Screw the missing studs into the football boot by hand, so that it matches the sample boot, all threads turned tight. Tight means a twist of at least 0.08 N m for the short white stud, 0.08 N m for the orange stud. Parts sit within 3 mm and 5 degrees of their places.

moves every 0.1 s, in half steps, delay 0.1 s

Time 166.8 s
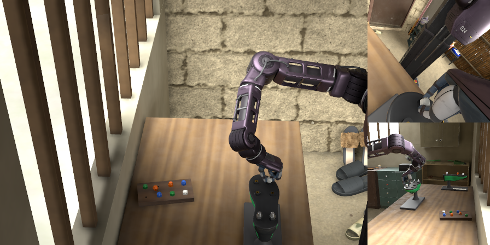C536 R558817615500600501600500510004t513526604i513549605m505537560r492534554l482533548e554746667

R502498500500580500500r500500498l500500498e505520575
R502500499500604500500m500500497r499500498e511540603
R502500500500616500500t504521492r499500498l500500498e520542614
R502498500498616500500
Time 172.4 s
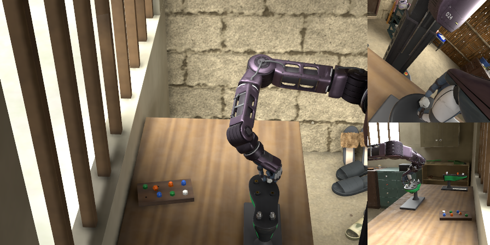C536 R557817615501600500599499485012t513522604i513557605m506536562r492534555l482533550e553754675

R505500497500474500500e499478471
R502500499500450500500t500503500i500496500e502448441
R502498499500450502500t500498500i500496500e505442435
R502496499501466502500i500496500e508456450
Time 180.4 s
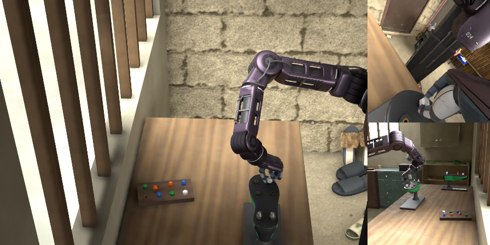C536 R558817615500600500597500525004t513527605i513550606m505537561r492533555l482533549e555742660

R502500499500522500500m500500497r500500497l501500498
R502498499500548500500i504477490m500500497l501501498e496514542
R504500501500582500500t503523491r500500498e496536585
R504500501500606500500m500500497r500500498l500500498e502554613
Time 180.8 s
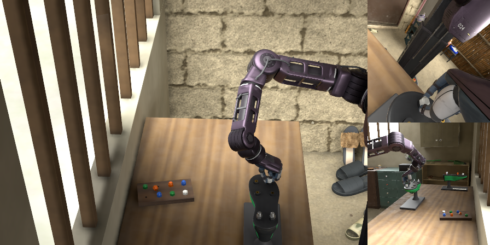C536 R558817615500600501600500491003t510527604i515549606m505537558r492533552l482534547e554746670

R502498500500618500500e514554623
R502500500500620500500t507524491m500500498r500500498l500500498
R502500500500614500500t508523491m500500498r500500498e531512594
R502498499500610502500
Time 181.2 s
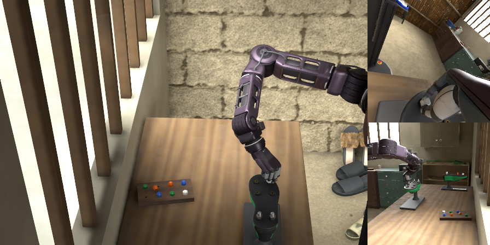C536 R557817615501600501566500425003t509528604i514550606m505537555r492533550l482534545e557753688

R502500500500598502500t508523491m500501498r500501498l500501498
R504500501498584500500e520492536
R506500501498576500500e515514532
R506500499500578500500e509536525
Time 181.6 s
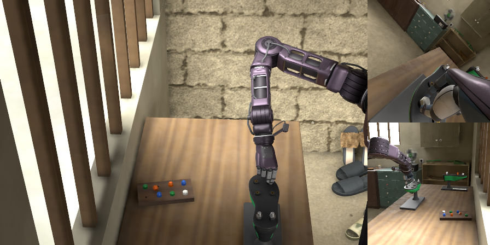C536 R557817615501600500497500400003t510528604i514550606m505538553r492534548l482535543e563752701

R506500499502584500500t509523491r500501499
R504500499501590502500
R504500499501600502500
R504500499500612500500
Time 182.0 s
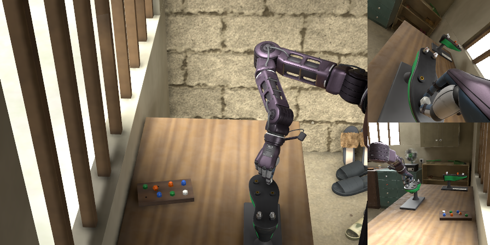C536 R557817615501600500436501423003t512528604i514551606m505538553r492535547l482535543e561757698

R507500497500612500500t508522491r499501500e462460392
R509500496502604500500e473390354
R507500497504604501500e502358326
R504500499505612503500e527374325
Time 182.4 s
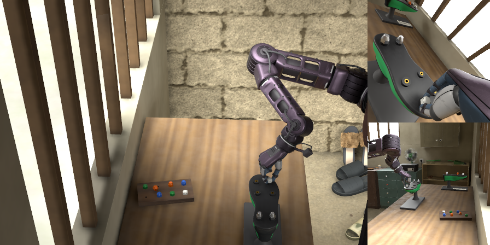C536 R557817615502600498400502492003t512529604i514551606m505538553r491536547l482535543e556739670

R504498499505618503500e546406338
R504498501504622501500e555428361
R502498499502600500500e548454400
R503498497501552502500
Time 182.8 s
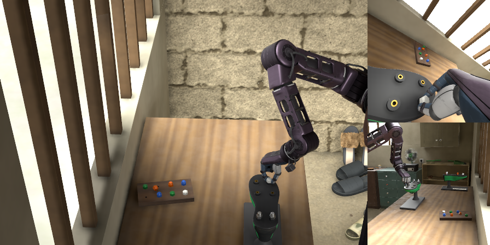C536 R558817615500600500426500567003t515529605i514551606m505538553r491536547l482535543e566724643

R503498497502516500500
hold
R501498496t503521491
R501498496500498500500t501512496i502486495
